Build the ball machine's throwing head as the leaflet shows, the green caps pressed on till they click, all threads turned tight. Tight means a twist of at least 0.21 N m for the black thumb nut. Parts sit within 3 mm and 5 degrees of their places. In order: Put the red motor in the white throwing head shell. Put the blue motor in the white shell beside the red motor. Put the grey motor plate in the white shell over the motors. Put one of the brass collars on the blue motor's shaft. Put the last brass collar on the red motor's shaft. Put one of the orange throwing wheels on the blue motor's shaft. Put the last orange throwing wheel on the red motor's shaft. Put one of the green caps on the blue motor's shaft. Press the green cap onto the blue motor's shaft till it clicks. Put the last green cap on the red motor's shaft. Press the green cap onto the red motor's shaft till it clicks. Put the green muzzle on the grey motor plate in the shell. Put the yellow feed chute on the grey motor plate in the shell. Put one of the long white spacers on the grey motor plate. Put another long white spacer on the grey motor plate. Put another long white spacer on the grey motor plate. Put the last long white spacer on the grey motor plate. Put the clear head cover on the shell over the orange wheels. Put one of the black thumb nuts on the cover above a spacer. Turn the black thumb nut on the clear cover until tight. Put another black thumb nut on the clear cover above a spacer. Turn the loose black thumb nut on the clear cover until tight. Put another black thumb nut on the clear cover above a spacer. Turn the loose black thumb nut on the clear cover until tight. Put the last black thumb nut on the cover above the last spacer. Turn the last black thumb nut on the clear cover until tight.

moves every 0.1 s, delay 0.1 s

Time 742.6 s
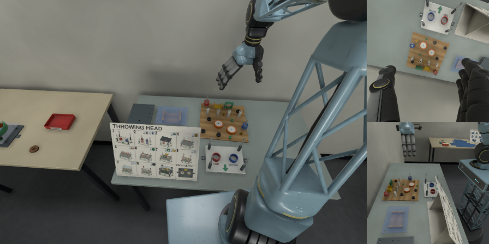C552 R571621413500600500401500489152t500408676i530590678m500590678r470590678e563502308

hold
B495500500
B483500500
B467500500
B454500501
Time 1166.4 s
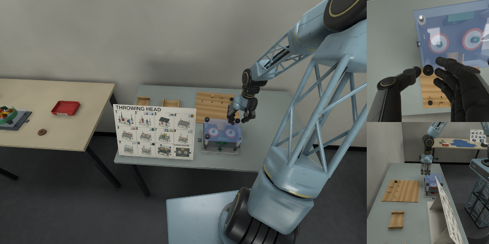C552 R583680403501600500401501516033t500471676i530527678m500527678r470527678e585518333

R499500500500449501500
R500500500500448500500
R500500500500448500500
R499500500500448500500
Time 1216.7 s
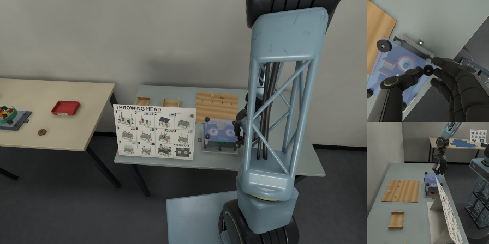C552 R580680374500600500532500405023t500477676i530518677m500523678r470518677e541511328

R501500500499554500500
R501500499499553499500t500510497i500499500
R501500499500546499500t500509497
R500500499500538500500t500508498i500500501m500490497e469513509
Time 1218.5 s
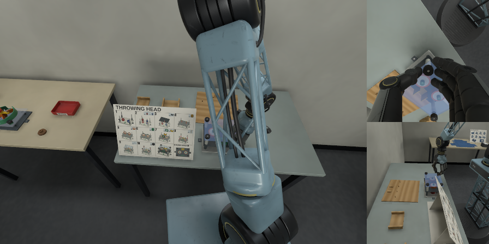C552 R580680374500600500426500433030t500474676i530521677m500527678r470521677e520519335

Rt500498500m500499500
R500499500500494500500
R500499500500483500500
R500499500500469500500i500501500r500501500
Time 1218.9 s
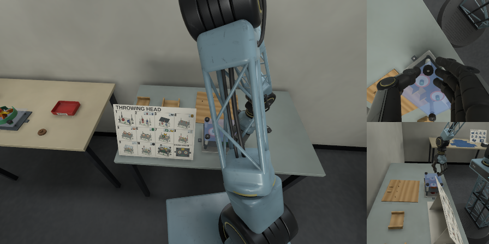C552 R580680374500600500430500429034t500470676i530526678m500528678r470526678e521519335

R499499500500457500500
R500499500500450500500
R500499500500448500500
R500500500500447500500
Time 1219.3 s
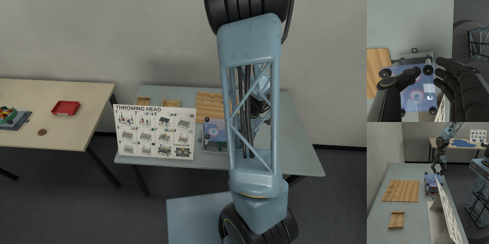C552 R580679374500600500486500401034t500470676i530527678m500528678r470527678e529515332

R500500499500447500500
R499499499500447501500
R500499499500448501500
R500500500500448501500
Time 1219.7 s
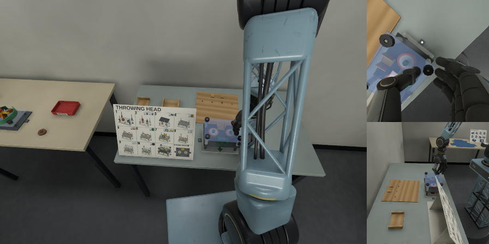C552 R580679374500600500560500420034t500470676i530527678m500528678r470527678e539511329

R500500499500447500500
R500500499500447500500
R500500499500448501500
R501500500500448501500
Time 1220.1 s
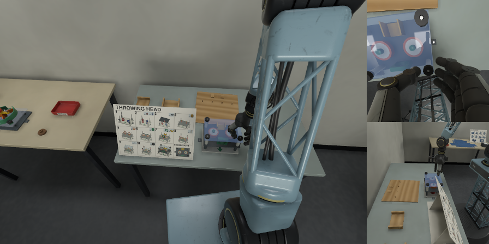C552 R580679374500600500599499485034t500470676i530527678m500527678r470527678e548509326

R501500500501447500500
R501499499501446500500
R501499499500445501500
R501500500499445501500
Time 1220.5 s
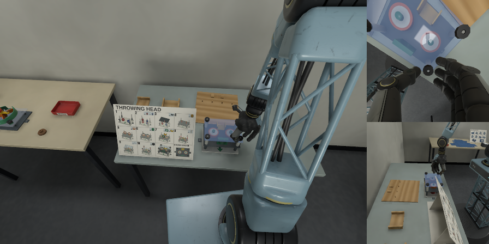C552 R580679373500600500581499559034t500470676i530527678m500527678r470527678e556508324

R501501500500445500500
R500500500500445500500
R500499500500445500500
R501500501500445501500
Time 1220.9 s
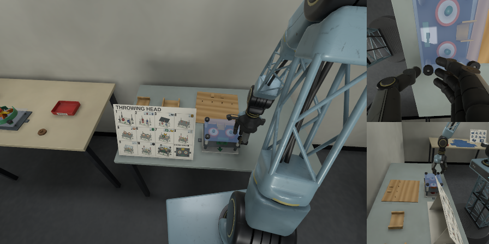C552 R580679374501600500503500600034t500470676i530527678m500527678r470527678e566508321

R501501501500445501500
R500500500500445500500
R500500500500445500500
R499500500500445500500
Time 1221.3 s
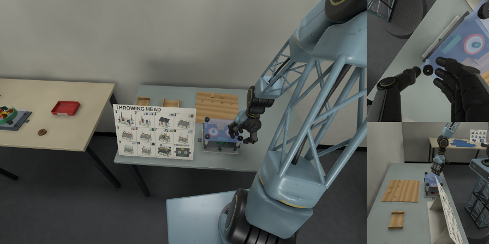C552 R580680374500600500437500577034t500470676i530527678m500527678r470527678e572508320

R500500501500445501500
R500500501500445501500
R500500500500446500500
R500500500500453500500
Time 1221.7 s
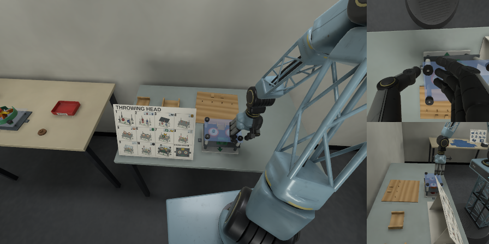C552 R580680374500600500400500507034t500470676i530527678m500527678r470527678e580509318

R499500500500463500500
R500500500500478500500
R500500500500491500500
hold
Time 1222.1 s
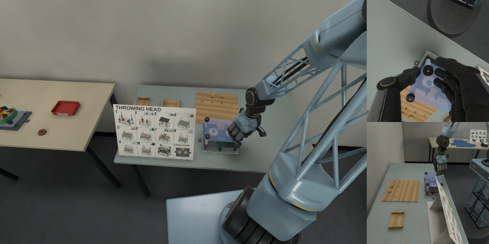C552 R580680374500600500407500462034t500470676i530527678m500527678r470527678e586510317

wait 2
Rt500503500i500498500m500497500r500498500
Rt500505500i500495500m500495500r500495500
R500501500t500505500m500495500
Rt500505500i500495500m500495500r500495500
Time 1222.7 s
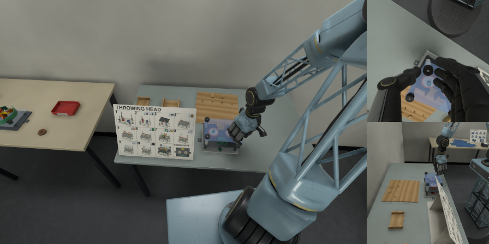C552 R580680374500600500408500462030t500472676i530525678m500525678r470525678e586510317

Rt500501500i500500499m500499500r500501500
Rt500504498i500499499m500498499r500499499
Rt500508497i500497499m500496498r500498499
Rt500511496i500495499m500494498r500495499
Rr500496499
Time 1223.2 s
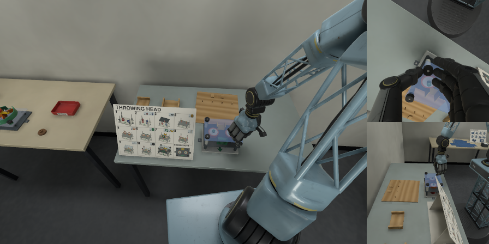C552 R580680374500600500407500462023t500477675i530522677m500523678r470522677e586510317

Rt500510497i500496499m500492498r500496499
R499500500m500491498r500497499
hold
R499500500500503500500t500510497i500498500r500498500
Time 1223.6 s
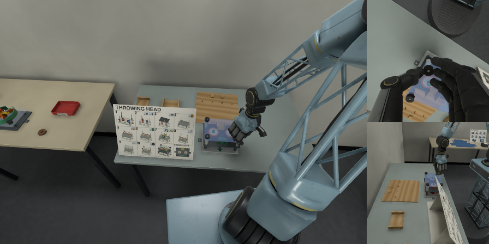C552 R580680374500600500408500462021t500479675i530516676m500523678r470517676e586511317

R499500500500513500500
R499500500500526500500m500490497
R499500499500540500500r500499500
R499500499500550500500t500509497
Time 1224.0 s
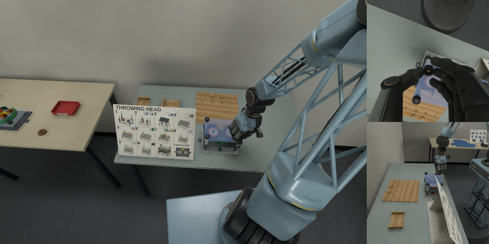C552 R580680374500600500401500487021t500479675i530515676m500523678r470515676e584510317

R500500500500554500500m500491498
R500500500500555500500t500508498i500501501r500501501
R499500500500555500500t500507498m500492498
R499500500500555500500t500506498
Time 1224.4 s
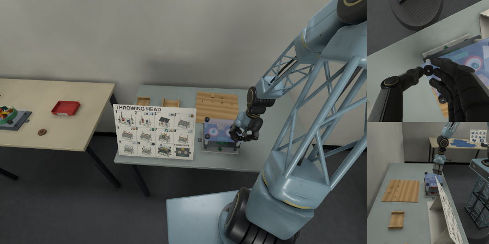C552 R581680374500600500420500560021t500479675i530515677m500523678r470515677e577509319

R499500500500555499500t500505498i500501500m500494498r500501500
R500500500500555499500t500504498i500502500r500502500
R500500500500555500500t500503499i500503500m500495499r500503500
R500500500500555500500
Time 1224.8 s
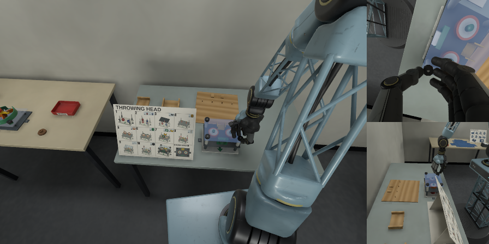C552 R581680373500600500487500599022t500478676i530517677m500523678r470517677e568508321

R499500500500554500500t500506498i500499500m500493498r500499500
R499500500500554500500t500510496i500497499m500491497r500497499
R500500500500554500500t500511496i500496499r500496499
R499500500500554499500
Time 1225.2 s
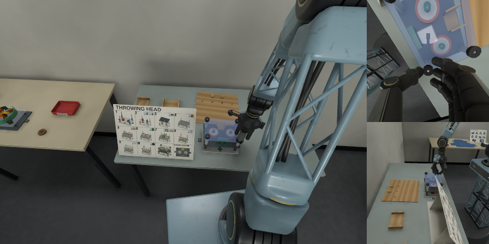C552 R580680373499600500562500579021t500478675i530517677m500522678r470517677e561508323

R500500501499554499500t500510497i500499500r500499500
R500500501500554500500t500509497
R500500501500554500500t500508497
R500500501500554500500t500507498i500501500m500492498r500501500
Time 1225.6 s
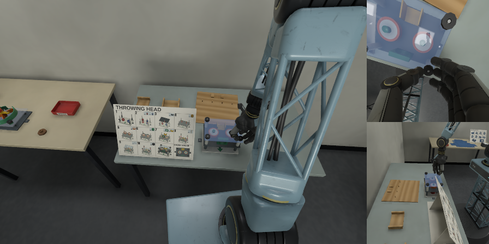C552 R580680373500600500599500511021t500478675i530515676m500523678r470515676e553509325

R500500501500554499500t500506498
R500500501500554499500e481504505
R500500500500553500500i500501501r500501501
R500500500499553500500
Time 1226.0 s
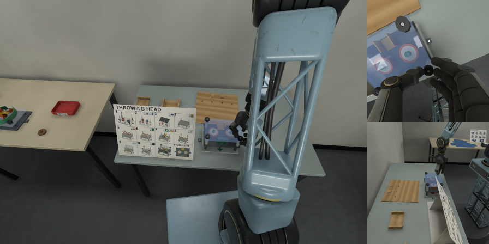C552 R580680374500600500578500437021t500478675i530516676m500523679r470516676e545510328

R500500500499554500500
R500500501500554499500t500505499m500493498
R501500500500553499500i500501500m500493498
R500500500500552500500t500503499m500494498r500501500
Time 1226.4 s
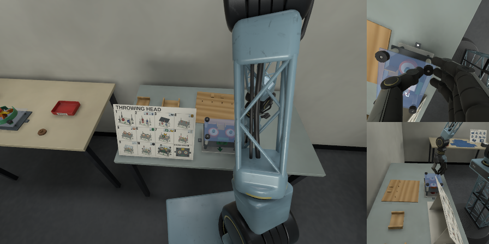C552 R580680374500600500510500401022t500478676i530517677m500523679r470517677e535513331

R500501500500545500500t500503499i500502500r500502500
R501500500500536500500t500502499m500495498
R500500500499522500500
R500500500499509500500t500504499m500493498
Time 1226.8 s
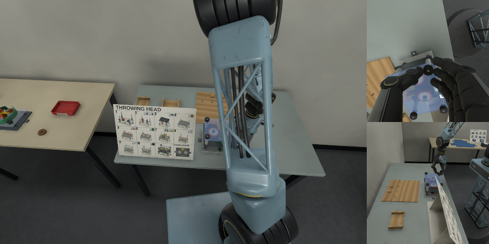C552 R580680374500600500452500412023t500477676i530518677m500524679r470518677e526516333

R501501500500502500500t500507498i500498500m500492498r500498500
Rt500511496i500496499m500490497r500496499
hold
Rt500509497i500498499m500491497r500498499
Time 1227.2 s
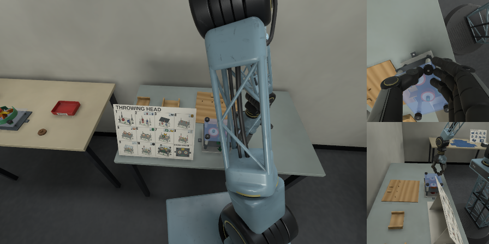C552 R580680374500600500448500414022t500478676i530516677m500523678r470516677e524517334

Rt500503499i500501500m500496499r500501500
Rt500499500i500502501m500499500r500502501
Ri500503501m500501500r500503501
Rt500498500i500503501r500503501
Ri500503500m500501500r500503500
Rt500498500i500503500m500502500r500503500
Rt500494500i500507500m500506500r500507500
Rt500494500i500507500m500504499r500507500
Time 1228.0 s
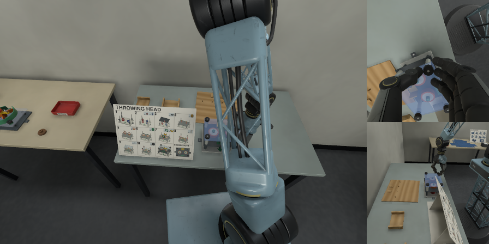C552 R580680374500600500448500414027t500475676i530519677m500525679r470519677e524517334

Rt500496500m500502499
Ri500503501m500498500r500503501
R500499500500493500500i500502501m500498500r500502501
R500499500500483500500
